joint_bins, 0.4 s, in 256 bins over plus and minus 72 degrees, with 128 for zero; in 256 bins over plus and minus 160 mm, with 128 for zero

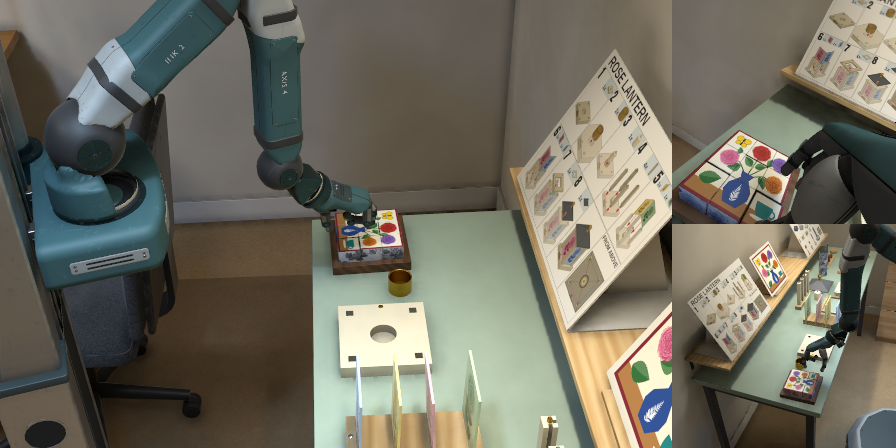R joints -10 47 136 -44 31, 478 106 94, 8 32 -94, 97 -24 0, 36, tips 15 12 124, 15 82 125, 6 44 74. Torso joints 752. Base. Camera 107 -1202 1129, 20 77 -60, 96 -29 -4

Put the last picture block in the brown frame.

129 114 132 142 121 106 128 126 128 128 130 128 128 128 128 128 128 128 128
